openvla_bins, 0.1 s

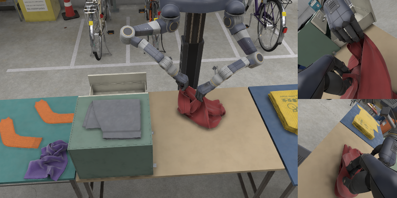R 217 -82 1787, -1 71 71, 100 3 -2, 0, tips 16 44 122, 22 59 125, 5 57 124, -13 53 122, -27 55 109. L 341 -11 1735, -1 71 70, 99 -8 10, 0, tips 17 -44 121, 21 -59 125, 4 -58 125, -12 -53 122, -28 -55 109. Base. Camera 2181, -2 -70 -71

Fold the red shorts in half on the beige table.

128 124 123 128 130 128 0 128 128 128 128 128 128 128 128 128 128 128 128 128 128 128 135 121 125 129 128 126 1 128 128 128 128 128 128 128 128 128 128 128 128 128 128 128 128 128 128
